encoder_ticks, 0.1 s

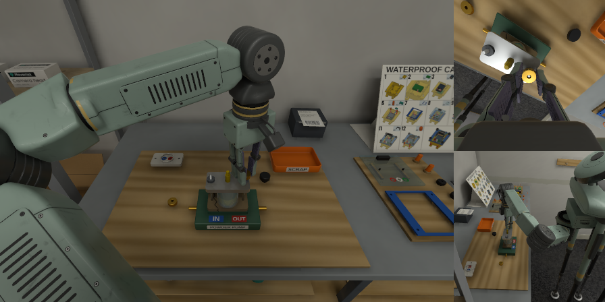R joints -61 114 65 118 57 98 84, 587 -42 1020, 0 0 -100, 51 -86 0, 22. Torso joints 615. Base. Head 0 39. Camera 242 0 1356, 78 0 -63, 0 -100 0
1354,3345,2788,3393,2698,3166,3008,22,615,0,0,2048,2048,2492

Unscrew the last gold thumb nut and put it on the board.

1351,3353,2793,3394,2694,3159,2670,14,616,0,0,2048,2047,2492
